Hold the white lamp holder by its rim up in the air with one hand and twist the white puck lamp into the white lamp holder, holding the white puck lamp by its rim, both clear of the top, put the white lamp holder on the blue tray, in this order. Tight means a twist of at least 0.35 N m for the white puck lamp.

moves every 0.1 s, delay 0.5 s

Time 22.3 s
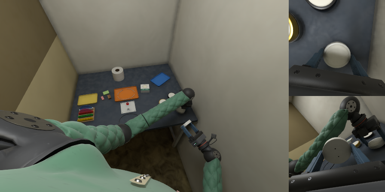C550 R565681344445485582570545555077e555684179 L574715394501599511600500491074e466671321

R491491537501497506500 L483478511490501491500
R490490541501496507500 L479477514487501488500
R490490542501496507500 L473473517484501485500
R490490542501496507500 L469469519482501483500e488496511
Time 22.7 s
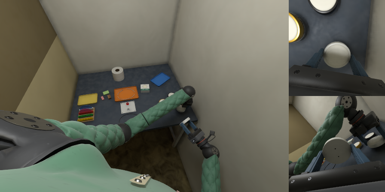C550 R563680350444483581567548557077e556686187 L573708395502600509600498491074e465670322

R491490542501496507500 L465467520481501482500e487494514
R491489543501496507500 L464466520480501481500e477488523
R492489542501496507500 L464465519479501481500e465482533
R492490541501497507500 L462464519480501482500e458478536
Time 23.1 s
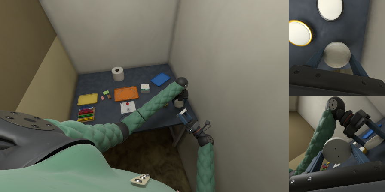C550 R560677367441475577558553562077e556687206 L565698399518598493598482491074e461670323

R493491538501497507500 L463467517481501483500e458476534
R493491533501497506500 L468470514483501485500e462475530
R496492526501498505500 L474475510486501488500e471479523
R497493520501498504500e509492529 L479480508489500490500e479483518
